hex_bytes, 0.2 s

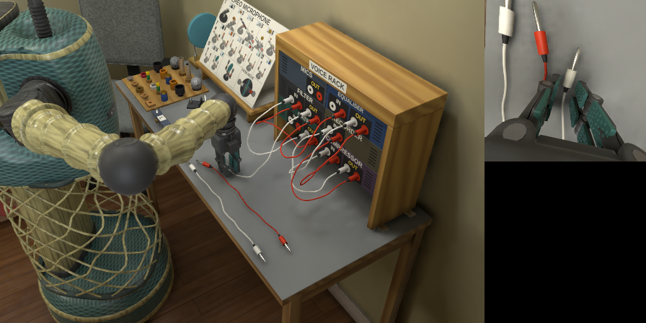R -69 1007 1167, 4 100 3, 85 -5 53, 27. Camera 1827, -2 65 76, 100 3 0

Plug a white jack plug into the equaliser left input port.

801801813800800800C1A
